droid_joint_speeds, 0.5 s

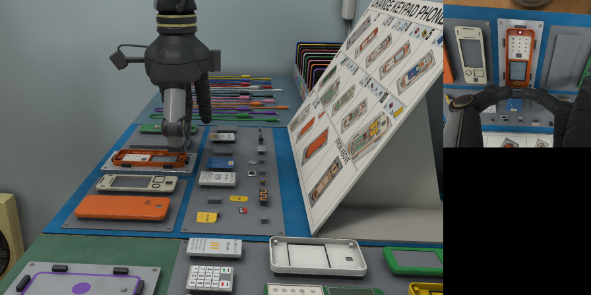R joints 23 54 22 97 -32 35 -73, 751 -91 37, 1 0 -100, -1 100 0, 15, tips 0 -21 158, 30 124 157, 0 18 160, -30 121 160. Torso joints 572. Camera 866 -776 293, -7 93 -35, 100 7 0

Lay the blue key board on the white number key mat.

[0.01, -0.04, 0.02, 0.01, 0.02, 0.03, -0.01, 0.90, 0.000, 0.000, 0.000, 0.000, 0.002, -0.002, 0.000, 0.000, 0.000, 0.000, 0.004, -0.003, 0.000]
